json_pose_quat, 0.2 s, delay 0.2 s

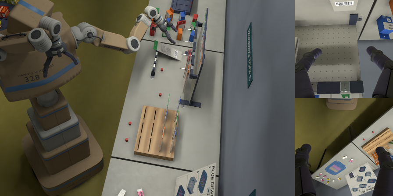R 253 48 538, 9 0 -100, 0 100 0, 126, tips 0 -74 146, 0 74 147. L 74 866 188, 48 53 -70, -74 67 0, 91, tips 0 54 146, 0 -53 147. Base. Camera 1239 -230 1729, -45 36 -82, 54 84 7
{"right": {"position": [0.253, 0.048, 0.538], "rotation": [0.047, 0.000, 0.999, -0.001], "gripper": 0.126, "thumb": [0.000, -0.074, 0.146], "index": [0.000, 0.074, 0.147]}, "left": {"position": [0.074, 0.866, 0.188], "rotation": [0.354, -0.376, 0.842, 0.157], "gripper": 0.091, "thumb": [0.000, 0.054, 0.146], "index": [0.000, -0.053, 0.147]}, "base": [0.000, 0.000, 0.000]}

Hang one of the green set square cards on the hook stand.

{"right": {"position": [0.253, 0.049, 0.537]}, "left": {"position": [0.063, 0.852, 0.173], "rotation": [0.301, -0.390, 0.860, 0.133]}}
